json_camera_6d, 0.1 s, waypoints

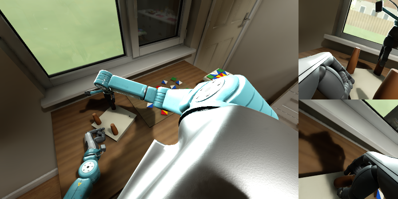R -224 22 707, 5 82 57, -22 -55 81, 34, tips 15 22 124, 21 72 126, 4 72 125. L -249 163 635, 32 -29 90, 89 42 -18, 0, tips 21 -44 80, 17 -49 125, 6 -43 74. Base. Head -57 47. Camera 1383, 0 -69 -73
{"right": {"position": [-0.224, 0.022, 0.707], "rotation": [-0.975, 0.161, -0.152, -0.217, -0.549, 0.807], "gripper": 0.034, "thumb": [0.015, 0.022, 0.124], "index": [0.021, 0.072, 0.126], "middle": [0.004, 0.072, 0.125]}, "left": {"position": [-0.249, 0.163, 0.635], "rotation": [0.330, -0.860, -0.390, 0.887, 0.424, -0.183], "gripper": 0.000, "thumb": [0.021, -0.044, 0.080], "index": [0.017, -0.049, 0.125], "middle": [0.006, -0.043, 0.074]}, "base": [0.000, 0.000, 0.000], "head": [-1.003, 0.813]}

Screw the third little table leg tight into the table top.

{"right": {"position": [-0.225, 0.024, 0.709], "rotation": [-0.768, 0.462, -0.444, -0.631, -0.425, 0.649], "gripper": 0.035, "thumb": [0.015, 0.023, 0.124], "index": [0.022, 0.073, 0.125], "middle": [0.004, 0.072, 0.125]}, "left": {"position": [-0.251, 0.170, 0.642], "rotation": [0.331, -0.866, -0.375, 0.885, 0.423, -0.194], "gripper": 0.000, "thumb": [0.022, -0.045, 0.081], "index": [0.013, -0.063, 0.127], "middle": [0.006, -0.043, 0.074]}, "base": [0.000, 0.000, 0.001], "head": [-0.995, 0.813]}
